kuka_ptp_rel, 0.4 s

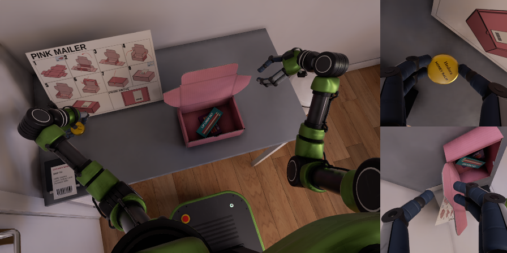R joints 21 10 119 32 -88 -151, 552 -240 960, 17 66 -73, -93 35 11, 32, tips 0 -25 146, 12 24 147, -12 24 147. L joints 34 24 84 41 -100 92, 577 469 822, 12 7 -99, 49 -87 0, 44, tips 0 31 145, 12 -27 146, -12 -32 147. Torso joints 563. Base. Camera 142 188 1770, 32 -14 -94, -27 -96 5

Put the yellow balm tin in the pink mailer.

R: GRIP(32.2)
L: PTP_REL {A1 -9.27, A2 -7.64, A3 16.80, A4 -5.40, A5 -4.20, A6 12.97}
L: GRIP(28.7)
